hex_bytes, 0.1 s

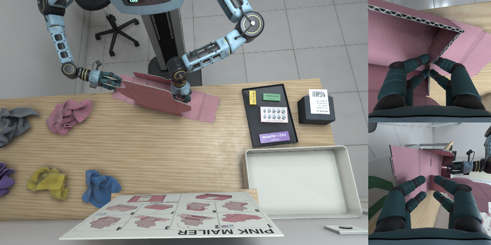R -412 942 477, 91 38 -15, 37 -93 -6, 15, tips 18 -15 131, 19 16 131, -19 15 131, -19 -15 131. L -92 944 381, -1 98 -18, 100 -1 -7, 0, tips 17 6 129, 19 -6 126, -19 -7 131, -19 5 129. Base. Camera 1793, -8 96 27, 100 9 0

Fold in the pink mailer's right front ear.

87C8017F2800800800DEF800800800800800800800800800800800800800800800800800800FFF800800800800800800800800800800800800800800800
